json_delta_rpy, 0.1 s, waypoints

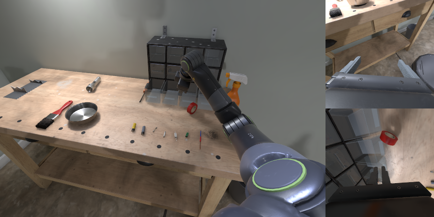R 622 -470 1016, 46 -20 -87, -54 71 -45, 10. L 607 329 842, 28 -77 -57, -96 -23 -16, 110. Camera 129 -47 1409, 66 -42 -62, -54 -84 0

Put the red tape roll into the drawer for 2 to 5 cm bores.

{"right": {"position": {"x": -12.1, "y": -1.0, "z": -5.8}, "rotation": {"roll": -3.7, "pitch": 3.4, "yaw": 7.9}, "grip": 0.15}, "left": {"position": {"x": -0.1, "y": -0.1, "z": -0.1}}}
